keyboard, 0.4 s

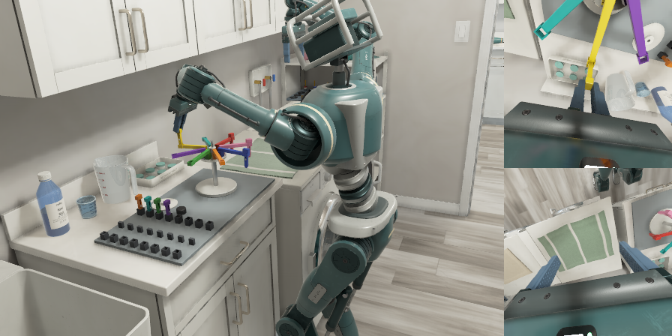R 150 262 1777, 0 100 0, -53 0 -85, 110. L -291 449 1533, -34 92 17, -46 0 -89, 13. Base. Camera 680, -2 37 93, 100 6 0

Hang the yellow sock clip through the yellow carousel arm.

L> f3 x13
